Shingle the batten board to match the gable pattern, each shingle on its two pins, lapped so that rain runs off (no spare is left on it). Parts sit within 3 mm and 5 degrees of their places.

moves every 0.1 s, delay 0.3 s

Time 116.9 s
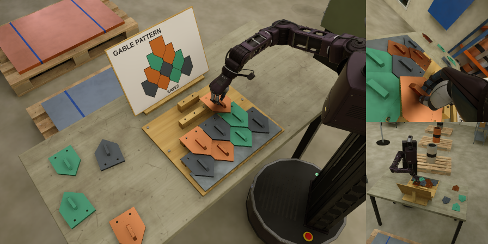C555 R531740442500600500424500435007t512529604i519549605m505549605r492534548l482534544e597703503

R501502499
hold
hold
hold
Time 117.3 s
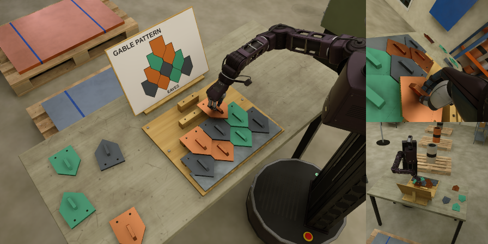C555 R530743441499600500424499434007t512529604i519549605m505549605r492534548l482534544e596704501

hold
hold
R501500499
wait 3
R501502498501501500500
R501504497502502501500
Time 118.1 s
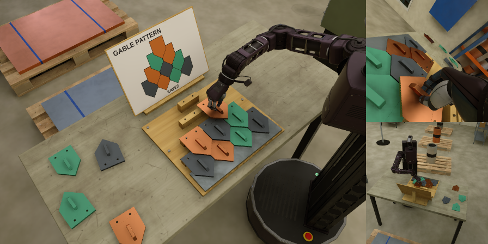C555 R530743441499600500424499435007t512529604i519549605m505549605r492534548l482534544e597705501

R501507497
R501507498501501500500
R501507499t501514495m500492496r500501499l500501499
R501505499
R501503499
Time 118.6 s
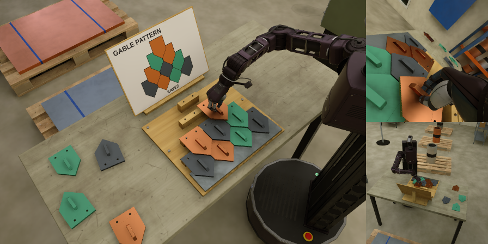C555 R530745440499600501423500436007t512529604i519549605m505549605r492534548l482534544e597706501

hold
R500500499
R500500498
hold
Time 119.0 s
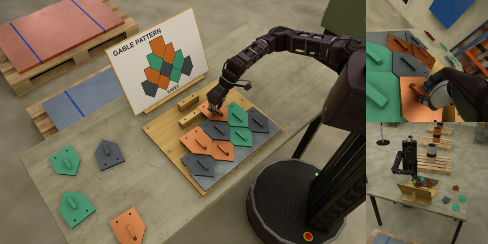C555 R531747440499600502423500436007t512529604i519548605m506549605r492535547l482535543e597707501

R501500499
R501500499
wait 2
Rt500508498i500496499m499496498
Rt501500500i500499500m500499500
Rt500498500i500502500m500502500
Rt500496500i500504500m500504500
hold
Rt500498500i500502500m500502500
Rt500498500i500501500
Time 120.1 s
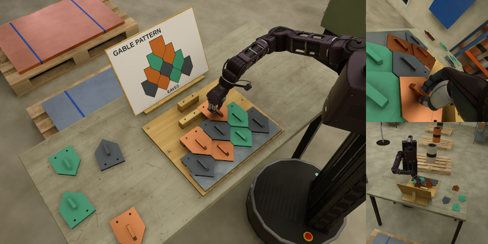C555 R530747440499600502423500436011t512527604i520550605m505551605r492535547l482535543e597707501

hold
R500499499i499501500
R500496499
R500492499t501500500i500501500m500501500
R501490498r500500501l501498502
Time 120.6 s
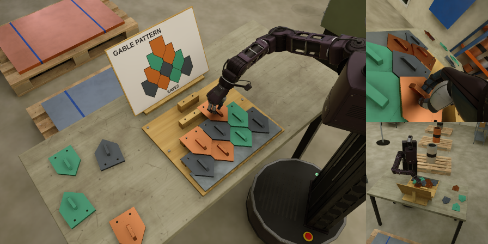C555 R531747440499600502423500436016t512524604i519552605m505553605r492535547l482535543e597707501

R501486498t501497500i501505500m500505500r500499505l500498505
R500480499m500505500r500499504l500499504
R500478499l500500502
R500483499t500498500r500500504l500500501
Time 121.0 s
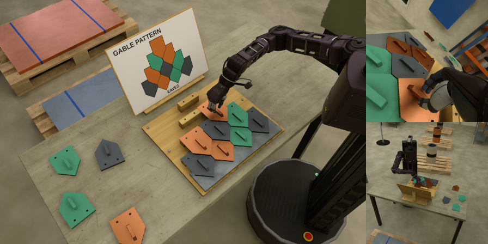C555 R531744440499600502423500436018t513524604i519554605m505554605r492535548l482533545e596705501

R501490499l500500501
Rr500500504
Rl501500501
R500499498l501500501
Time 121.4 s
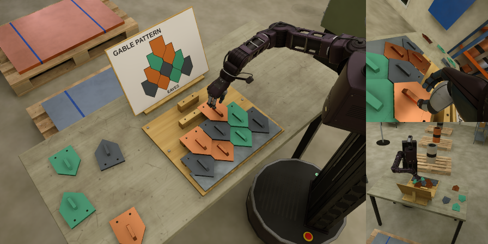C555 R531737440499600502423500436025t513521604i520558605m505558605r492534554l482533547e596702501

Rl500500501
Rl500500502
hold
B501501500
B505505502
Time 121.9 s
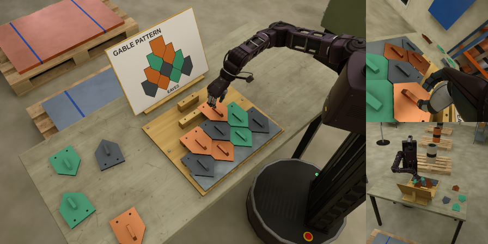C555 R530736440499600502423500436025t513520604i520558605m505558605r492534556l482533549e595701501

B510510504
B515516506
B519521508
B524527510
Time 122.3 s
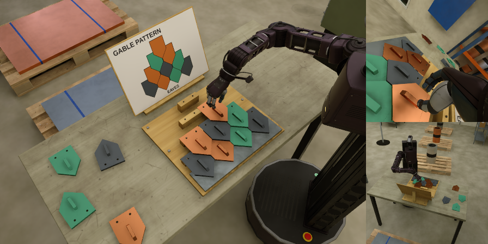C555 R528736439499600501423500436025t513520604i520558605m505558605r492534556l482533550e592701500

B529532511
B533536513
B536540515
B539544516
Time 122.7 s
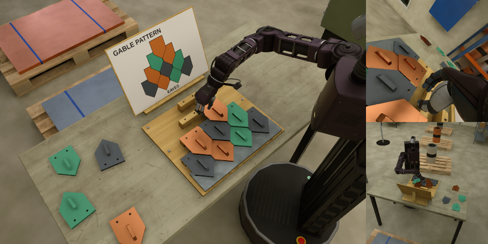C555 R511736426499600502425500433025t513520604i520558605m505558605r492534556l482533550e576701491

B541546517
B544549518
B547551519
B547552519
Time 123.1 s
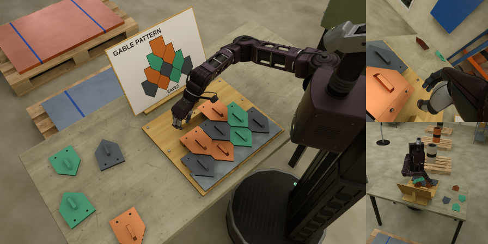C555 R491736410499600502428500430025t513520604i520558605m505558605r492534556l482533550e550701476

B548553519
B548553519
B548554520
B547553519
